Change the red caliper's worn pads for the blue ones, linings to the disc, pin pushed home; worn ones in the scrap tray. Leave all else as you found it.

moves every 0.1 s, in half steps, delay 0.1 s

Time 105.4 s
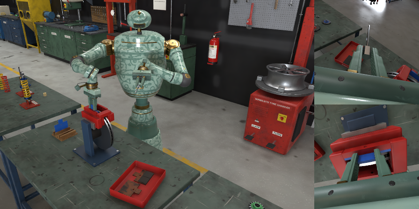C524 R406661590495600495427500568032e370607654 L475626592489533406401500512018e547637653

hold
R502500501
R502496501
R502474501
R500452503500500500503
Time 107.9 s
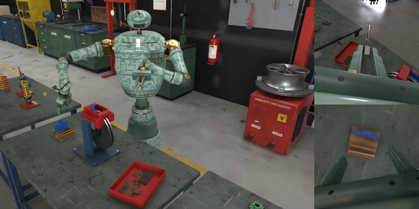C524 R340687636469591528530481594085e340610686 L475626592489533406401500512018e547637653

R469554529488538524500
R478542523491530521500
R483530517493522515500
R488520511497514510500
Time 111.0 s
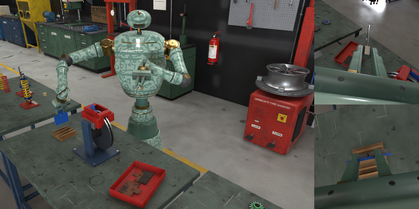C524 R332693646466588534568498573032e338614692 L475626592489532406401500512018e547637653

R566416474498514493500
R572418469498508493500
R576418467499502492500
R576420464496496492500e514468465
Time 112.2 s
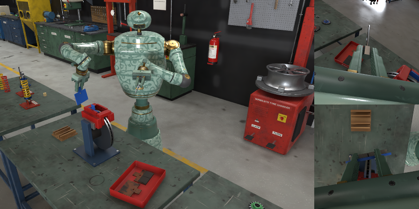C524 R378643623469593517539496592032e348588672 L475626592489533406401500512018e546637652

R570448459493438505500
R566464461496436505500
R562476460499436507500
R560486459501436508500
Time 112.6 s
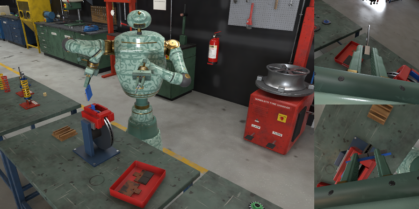C524 R393633614462593496492501600032e358580664 L475626592489533406401500512018e547637653

R558496458502436510500
R555504455501438511500
R550510456500442513500
R542512462500452513500
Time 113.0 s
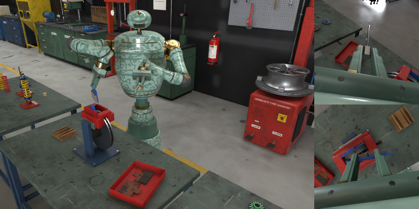C524 R406633604460589479447497585032e367577658 L475626592489533406401500512018e547637653

R534512468500462510500
R522508477499474507500
R516504484501482506500
R508500494500490503500
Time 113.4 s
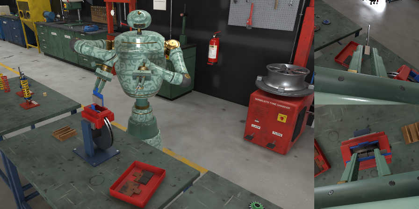C524 R412636598461587469428492569032e373578654 L475626592489533406401500512018e547637653

hold
hold
hold
hold
R500498503
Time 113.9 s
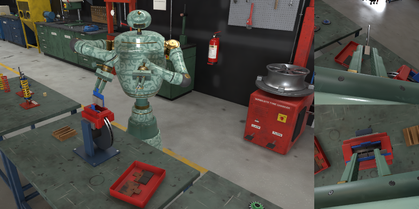C524 R413637597461586468426491566032e373578654 L475626592489533406401500512018e547637653

hold
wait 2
R505504504
R506514505500502500500
R505518504
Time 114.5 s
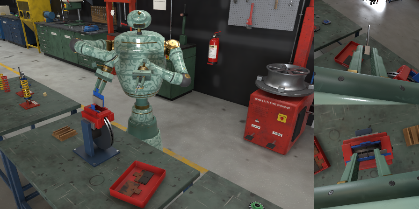C524 R413637597461586468426491567032e374579654 L475626592489533406401500512018e547637653

R504514501
R508512499
R510514500
R503516505495500496500
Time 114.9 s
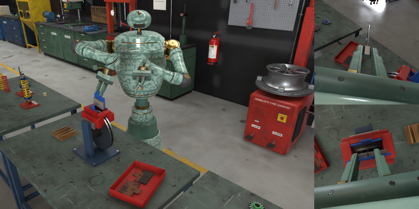C524 R414641597461587468426492567032e375581653 L475626592489533406401500512018e547637653

R497518510492500491500
R495524512492500491500
R495530509495500493500
R498538506
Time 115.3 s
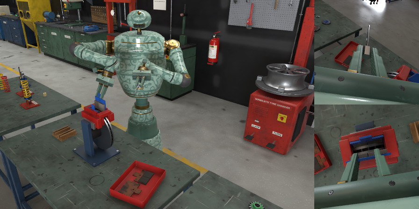C524 R414647599466587464426498567032e371586654 L475626592489533406401500512018e547637653

R500544503
R500542503
R500530500e501512498
R500518500e504498498
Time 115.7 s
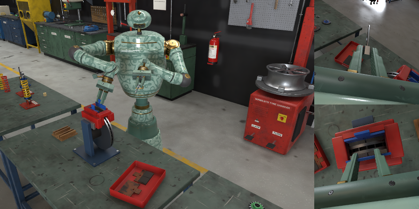C524 R414656599467587464426500567032e370592654 L475626592489533406401500512018e547637653

R500510503e504494498
Re500496500
hold
R502496501499500502500
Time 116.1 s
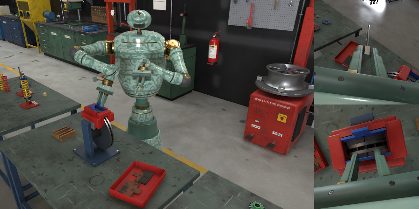C524 R414660599467587464426500567032e371592653 L475626592489533406401500512018e547637653

hold
hold
R499498502500500500518 L484516516500508500500
R499494502500500500523 L468536533500518500500
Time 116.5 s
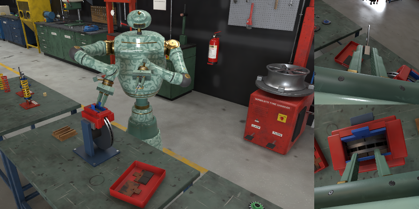C524 R414660599467587464426500567032e371592653 L475626592489533406401500512018e547637653

R500474503 L455552545500524500500
R497452500498500499511 L445564553500530500500
R478438495494496495500 L442568558500532500500
R458432488488492493511 L439570561500534500500
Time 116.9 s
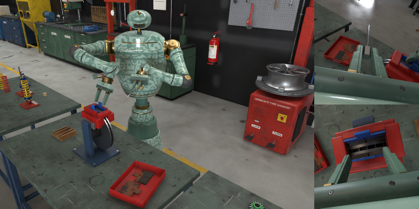C524 R413654599467587463426500567066e370589654 L465637600473532409404500528018e549640656

R433450481482488490500 L438570563500534500500
R418472474476486488511 L440568560500532500500
R409482469473484486500 L443566557501532498500
R408484470473484486511 L447560552501530498500
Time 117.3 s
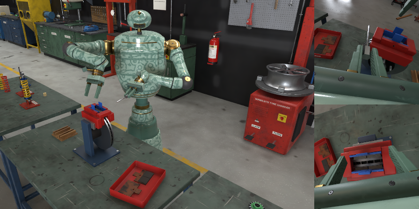C524 R400644595477583450421514560088e355587665 L452652613452532418414501551018e550643659

R409482472473484486500e436524584 L450548542500524500500
R414482473473484486508 L455536530500518500500e478504498
R421484476475486487500 L460522517500510500500
R431490480480488489503 L468512504500506500500
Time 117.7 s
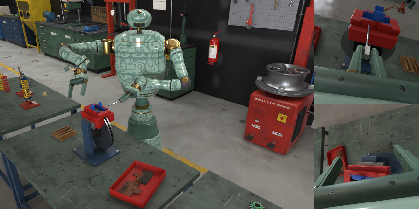C524 R381640588493573432417534545107e340593683 L441663623438532429425501566018e547644659

R450486482484490492500 L480502499
R469492490488494495500
R484494497 L502498501
R496498499498500499500
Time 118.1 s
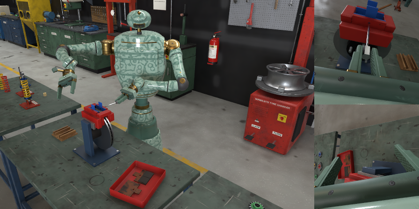C524 R369638584503564424417544534110e336597692 L436665623436533430427501568018e544645658

R500500500
hold
L500498500
L495498496500498500500
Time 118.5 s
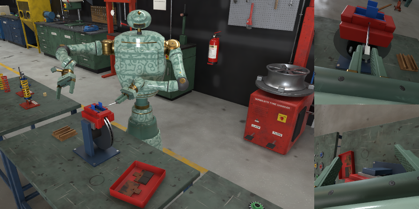C524 R368638584504564423417545534110e336597692 L436665623436533430427501568018e544645658

L489498491
L489498488500498500500
L487498487
L487498487
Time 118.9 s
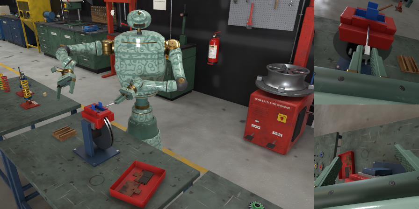C524 R368638584504564423417545534110e336597692 L434665621437533430426501567018e541645658

L486498486
L475498474
L467498462
L460500457
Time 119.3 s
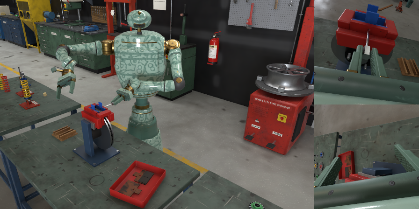C524 R368638584504564423417545534110e336597692 L429665616437533430426501567018e537644656

L459500456
L463498459
L470496465
L478498474
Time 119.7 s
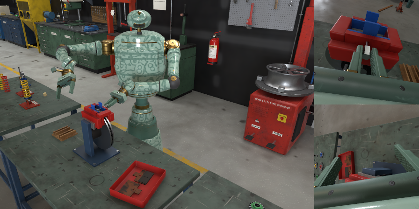C524 R368638584503564423417545534110e336597692 L421665606437533430426501567018e528641653

L486498483
L494498492
L497498495
hold
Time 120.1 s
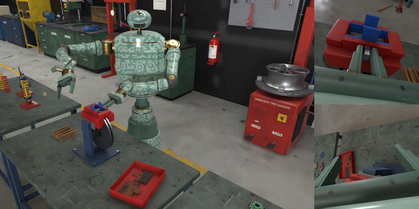C524 R369637584504564423417545534110e336597692 L418665604437533430426501567018e524639652

hold
L498500499500500500500
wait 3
L500500500
hold
hold
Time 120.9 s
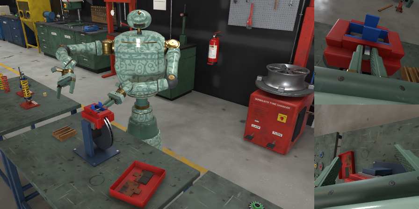C524 R368638584504564423417545534110e336597692 L418665604437533430426501567018e524639652

hold
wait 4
L500500500500500500516
hold
hold
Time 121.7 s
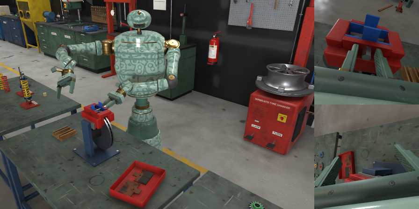C524 R368638584504564423417545534110e336597692 L418665603437533430426501567034e524639652

hold
L502498504500500500511
L511494512
L522490523500498500522
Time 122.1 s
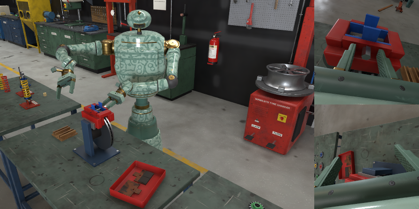C524 R368638584504564423417545534110e336597692 L419665604437533430426501567045e524639652

L535484539
L544476550500500500516
L544474547
L537476541500500500507
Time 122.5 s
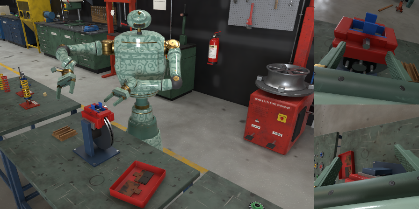C524 R368638584504564423417545534110e336597692 L427661613437533430426501567083e532641653

L525482529
L519488521
L511494512
hold
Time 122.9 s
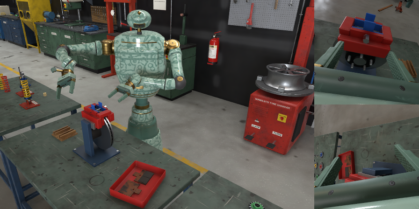C524 R368638584504564423417545534110e336597692 L432657619437533430425501567090e538642655

L499498502
hold
hold
hold
